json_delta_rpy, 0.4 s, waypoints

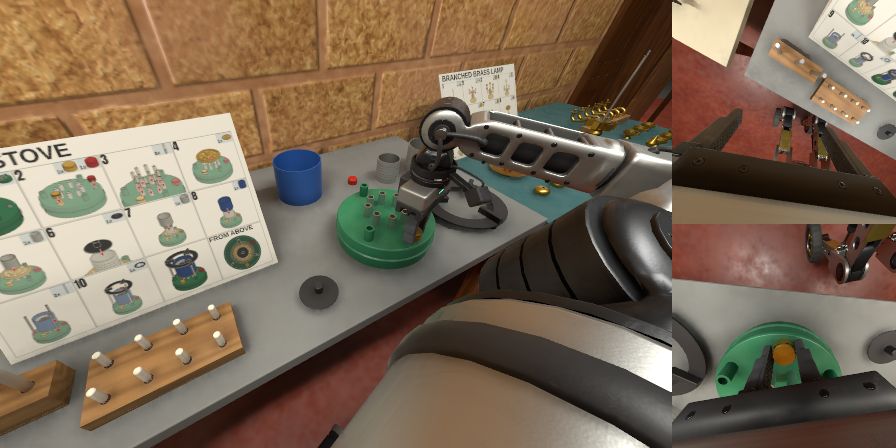R 243 -429 79, 0 1 -100, -3 100 1, 30. L 393 209 274, 0 0 -100, 0 -100 0, 110. Base. Head -46 41. Camera 99 -60 420, 52 -54 -66, -72 -70 0

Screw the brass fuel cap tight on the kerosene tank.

{"right": {"position": {"x": -0.7, "y": 0.2, "z": 0.3}, "rotation": {"roll": 0.0, "pitch": 0.0, "yaw": -28.5}, "grip": 0.20}, "left": {"position": {"x": -0.2, "y": 0.9, "z": 0.0}, "rotation": {"roll": 0.0, "pitch": -0.1, "yaw": 0.0}}, "base": {"forward": -0.5, "left": 0.1, "turn_left": 0.0}, "head": {"pan": 0.1, "tilt": 0.0}}
